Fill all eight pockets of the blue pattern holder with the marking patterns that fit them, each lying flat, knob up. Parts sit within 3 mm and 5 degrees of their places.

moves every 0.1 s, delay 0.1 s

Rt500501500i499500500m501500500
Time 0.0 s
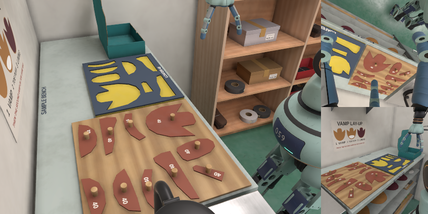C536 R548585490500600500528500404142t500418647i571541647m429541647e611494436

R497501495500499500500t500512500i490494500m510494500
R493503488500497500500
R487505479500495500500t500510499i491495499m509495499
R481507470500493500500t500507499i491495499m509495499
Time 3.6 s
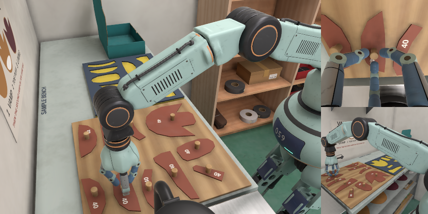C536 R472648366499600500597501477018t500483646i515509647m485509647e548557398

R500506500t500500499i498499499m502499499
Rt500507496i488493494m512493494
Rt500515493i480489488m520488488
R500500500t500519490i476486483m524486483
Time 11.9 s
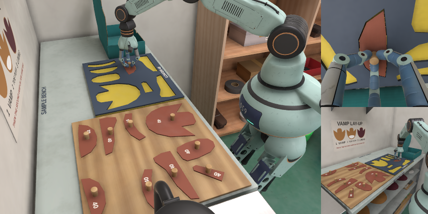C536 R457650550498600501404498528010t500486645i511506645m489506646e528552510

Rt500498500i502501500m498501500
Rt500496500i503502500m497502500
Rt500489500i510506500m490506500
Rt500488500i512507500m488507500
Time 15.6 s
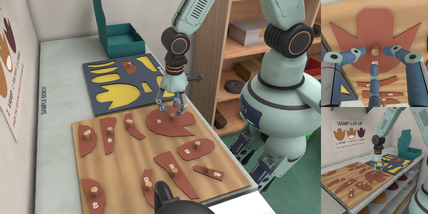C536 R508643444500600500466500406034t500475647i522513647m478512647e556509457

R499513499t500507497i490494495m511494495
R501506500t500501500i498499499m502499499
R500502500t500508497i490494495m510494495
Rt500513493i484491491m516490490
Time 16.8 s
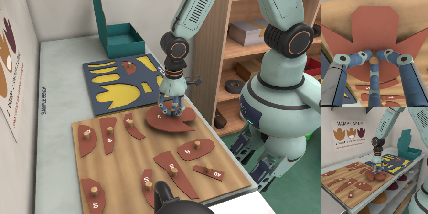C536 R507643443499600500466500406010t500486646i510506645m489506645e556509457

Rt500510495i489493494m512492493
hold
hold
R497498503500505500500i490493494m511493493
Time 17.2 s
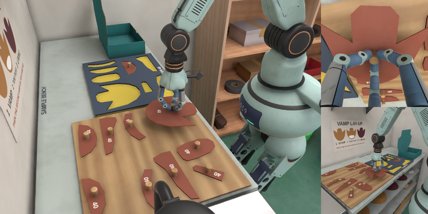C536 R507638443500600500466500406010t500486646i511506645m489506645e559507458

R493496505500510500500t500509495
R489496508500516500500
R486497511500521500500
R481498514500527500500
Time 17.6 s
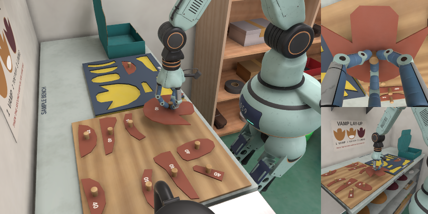C536 R504637445500600500452500412010t500486646i511506645m489506645e558507459

R479499517501531500500t500512494i488493492m513492492
R478500517501533500500i487492492m513491492
R477500517501533501500
R478500517500532500500m514491492
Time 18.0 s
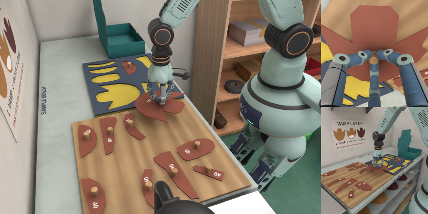C536 R494637453500600500415500447010t500486646i510506645m489506645e552511462

R478500517500533500500
R478500517500533500500
R477500517501533501500
R477500517501533501500
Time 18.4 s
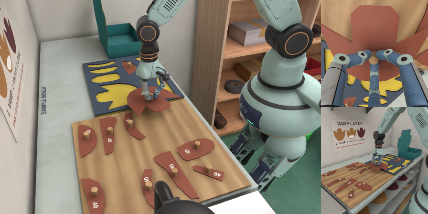C536 R484637461501600500400501495010t500486646i510506645m489506646e547515465

R478499517500533500500i489492493m513492492
R478499517500533500500
R478500517500533500500
R477500517500533500500
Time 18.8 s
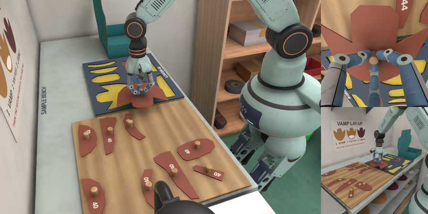C536 R474637468501600500410501544010t500486646i511506645m489506646e541520469

R477500517501533501500
R478500517501533501500
R478500517500533500500
R478500517500533500500
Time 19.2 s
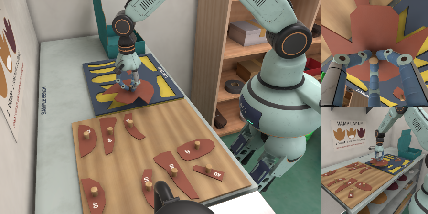C536 R465637476501600500443501582010t500486646i511506645m489506646e535526472

R477500517500533500500
R478502517500532501500
R480504516500530501500
R483508513500525501500
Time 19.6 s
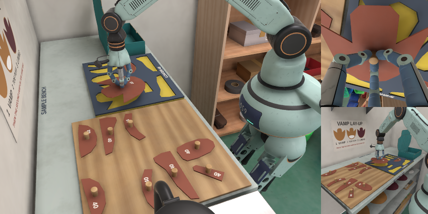C536 R455638483501600499490501599010t500486646i511506645m489506646e530533476

R487512510500519500500
R492513506501512500500i489493494m512491492
R497512503501505500500
R499507500500501501500
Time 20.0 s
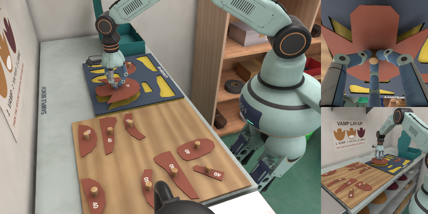C536 R450643487501600499515501599010t500486646i511506645m489506646e526539478

hold
hold
R500505500501500499500
R500511501
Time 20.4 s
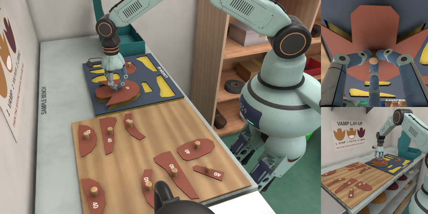C536 R450644487500600499515501599010t500486646i511506645m489506645e525540478

R499511500
R499508500
R500506500i490493494
R500505500
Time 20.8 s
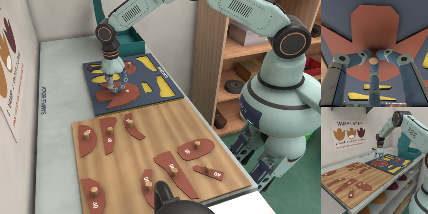C536 R450649488501600500515500599010t500486646i511506645m489506645e524543478

hold
hold
hold
R500500500t500506497i495496497m506495496
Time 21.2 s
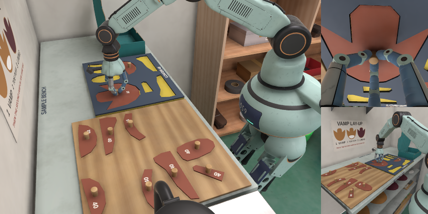C536 R449650488501600500515500599011t500485646i511506645m488506646e524543478

Rt500499500i499500500m501500500
Rt500498500i502501500m498501500
Rt500496500i504502500m497502500
Rt500490500i510506500m490506500
Rt500488500i511507500m488507500
Rt500492501i509505501m491505501
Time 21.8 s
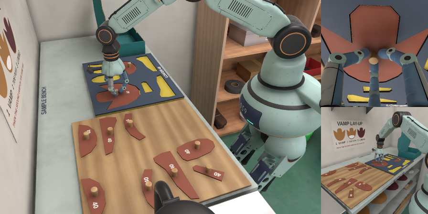C536 R449650488501600500515500599030t500475646i519511645m480511646e524543478

Ri505503501
hold
Rm500501500
R500495499
R500487498
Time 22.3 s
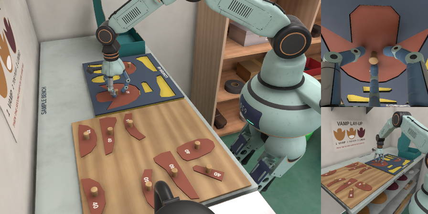C536 R450650487501600500515500599039t500472647i524514646m476514647e524543478

R501479491500497500500
R501474480501494501500
R501475465501489501500
R502483451501485502500
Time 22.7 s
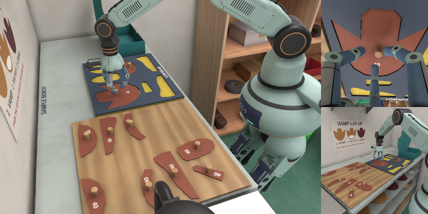C536 R450641483500600500511500599039t500472647i524514646m476514646e527538475

R502490443502482503500
R502496440502481503500
R501499439501481503500
R502500439500482502500
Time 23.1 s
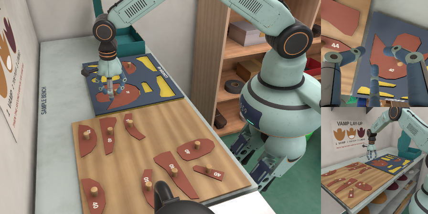C536 R450636456495600503481496598039t500472647i524514646m476514646e531533460

R502500440500482503500
R502500440500481503500
R502500440500481503500
R501500440500481504500
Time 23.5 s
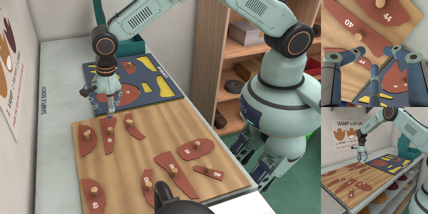C536 R451636429490599502454494589039t500472647i524514646m476514646e532535448

R501501440499481504500
R502500439499481503500
R502500440499482503500
R501500440498482503500
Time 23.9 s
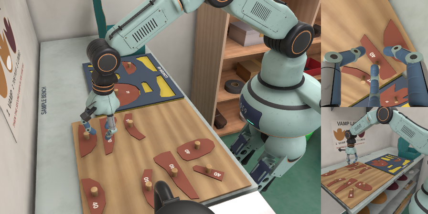C536 R452636401485599498431491572039t500472647i524514646m476514646e533541436

R501501441498481503500
R501502443498482503500
R501503449498484503500
R501505457498487502500
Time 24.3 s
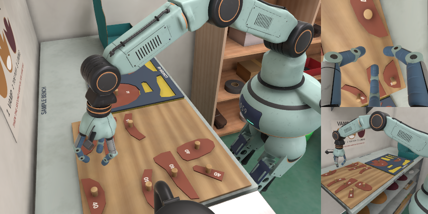C536 R452637376483598491414489550039t500472647i524514646m476514646e533552425

R500506469498490502500
R500508481498494501500
R500506491499497501500
R500503497
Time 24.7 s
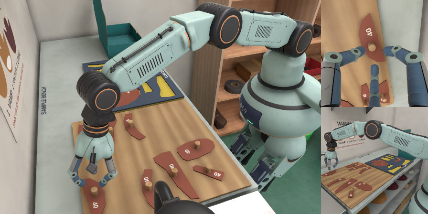C536 R453640364482598487409488539039t500472647i524514646m476514646e533560421

hold
R500500500
hold
R499507500t500513500i490494500m510494500
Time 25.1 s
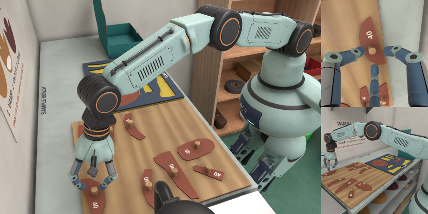C536 R453640363482597487409488539039t500472647i524514646m476514646e533560421

R499518500
R499522500t500509500i490494500m510494500
R500518500t500505500i495497500m505497500
R500509500t500504498i497498498m503498498
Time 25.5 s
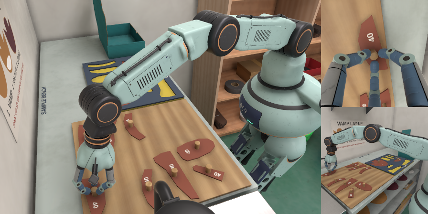C536 R452647363482597487409488539017t500484647i514508647m486508647e533563420

R500504500t500508496i492496495m508495495
Rt500509495i489494494m510494494
Rt500510496i488493494m511493494
Rt500514493i483490490m516490490
Rt500515492i482490489m517490489
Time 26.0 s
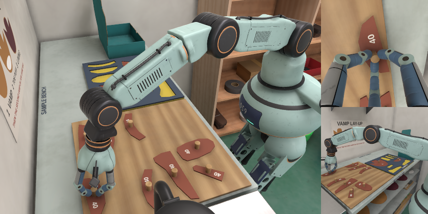C536 R452648363481597487409488539012t500487646i513508646m488507645e532565420

R500496500t500514493i483490490m517491490
R500487500t500513494i484490491m516491491
R500478500
R500473500
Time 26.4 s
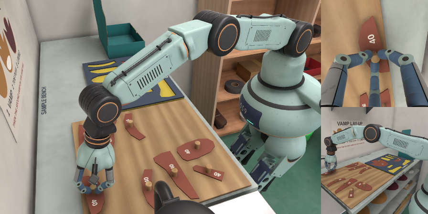C536 R452643363481597487409488539012t500487646i513508646m488507645e533562420

R500478500t500512494i486491491m514492492
R500490500t500511494i487492492m513493493
Rt500510495i488493493m511494494
Rt500509495
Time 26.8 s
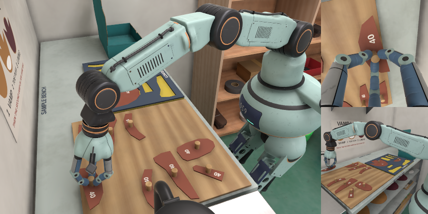C536 R452638363481597487409488539012t500487646i513508646m488508646e533559421

Rt500509496i489493494
B500499500
Ri487493493 B500494500
Rt500510495 B501487500
Ri488494493m511494494 B501481500
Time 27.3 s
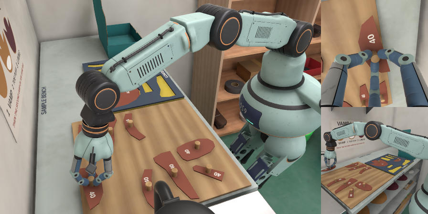C536 R452638364481597487409488539013t500486646i513508646m488508646e532560423

B501476500
Rt500509496i489494494m510495495 B501471500
Ri488493493m511494494 B502468500
B502467500
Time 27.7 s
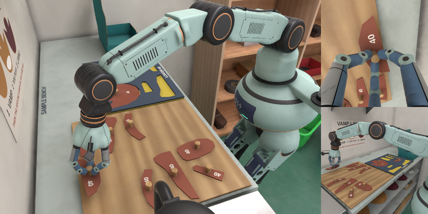C536 R448638375481597487409488539013t500487646i513508646m488508646e528560435

B502467500
B502467500
B502470500
B501473500
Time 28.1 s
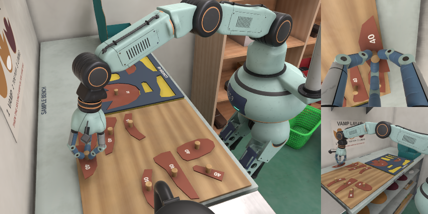C536 R443638389481597487409488539013t500487646i513508646m488508646e523560448

B501479500
B501485500
B500491500
Ri489493494m511495494
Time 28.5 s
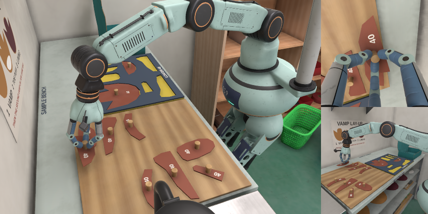C536 R440637397482597487409488539013t500487646i513508646m488508646e521560454

hold
R501500499
hold
hold
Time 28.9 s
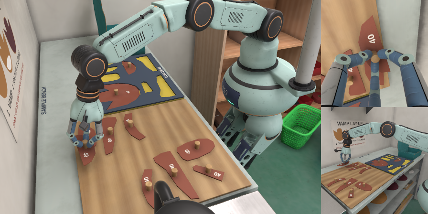C536 R440638397481597487409488539013t500487646i513508646m488508646e521559455

hold
hold
R500498508500503500500
R499495518500506500500
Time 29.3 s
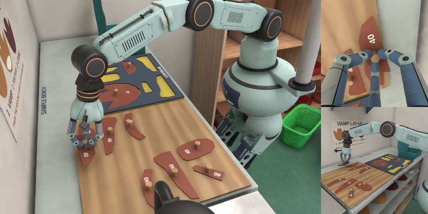C536 R440638398481597487409488539013t500487646i513508646m488508646e521558456

R497495530500510500500
R496497540500514500500
R496498549500517500500t500509495i488494494m510495495
R496499557500519500500
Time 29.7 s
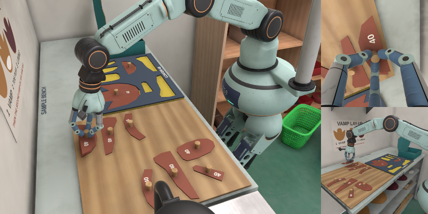C536 R439636413479597490417488555013t500487646i513508646m488508646e522546464

R495500561500521500500
R495500561501521499500t500510495i487493493m511494494
R495500561501521499500i486492492m513493493
R495499560501521500500t500511495
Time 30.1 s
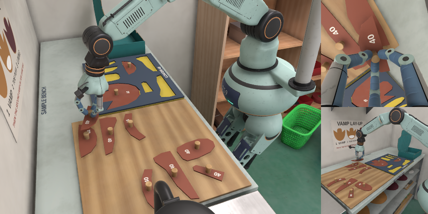C536 R436636440478597497438488578013t500487646i513508646m488508646e522536476

R495499560501521500500
R495500560500521500500
R494500560500520500500
R494500560501520499500t500510495i487493493m512494494
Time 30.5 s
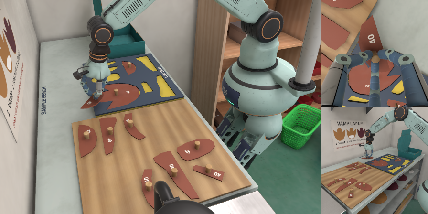C536 R434636463477597503462488592012t500487646i513508646m488508646e521533484

R494500561501521500500
R494500560501521500500t500509496i488494494m511494495
R495500560501521500500m511494494
R494500560501521500500t500508496
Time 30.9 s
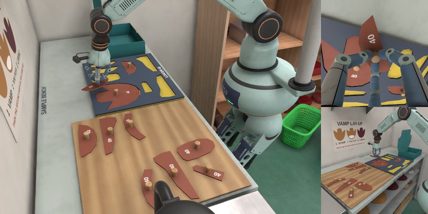C536 R432636490480597510493488599013t500487646i513508646m488509646e520532494

R494500560500521500500i489494494m510495494
R494501560500521500500t500507496i490494495m510495495
R494502559501520500500m509496495
R495504554501518500500i489494494m510495495
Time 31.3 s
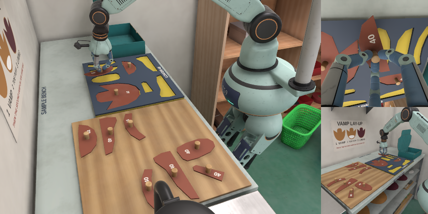C536 R429636520485598516528489595013t500487646i513509646m488509646e516536508

R496508545501516500500t500509496i487493493m512494494
R497512535501512500500t500510495i486492492m513493493
R497513521501507500500m514493493
R499512510500504500500m513493493
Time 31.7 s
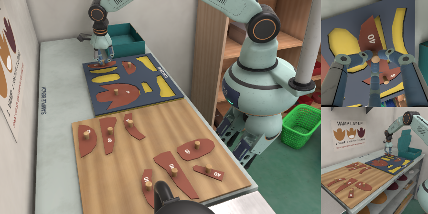C536 R428640539489598519548488587013t500487646i513508646m488509646e512543515

R500508503
hold
hold
R499506499502500499500
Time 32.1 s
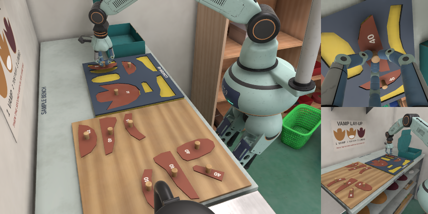C536 R428643540490598519550488586012t500487646i513508646m488508646e512544515

R499511500503501497500
R499511500
R499509500
R500507500
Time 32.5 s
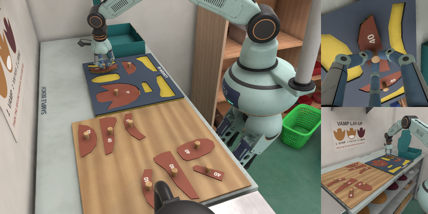C536 R427646541493597522550484585012t500487646i513508646m488508646e510548515

R500505499
hold
R500501500t501509496i486493493m512494494
hold
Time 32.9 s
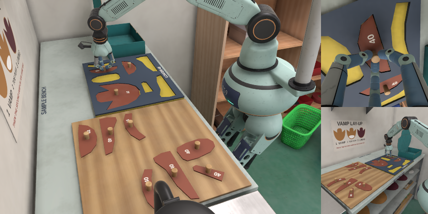C536 R427649540493597522550484585012t500487646i513508646m488508646e509549515

hold
Rt500505498i493496497m506497497
Rt500500499i499500500m501500500
Rt500498500i502501500m498501500
Rt500496500i503502500m497502500
Rt500489500i509505500m491505500
Rt500487500i511506500m489505500
Ri507504500m492503500
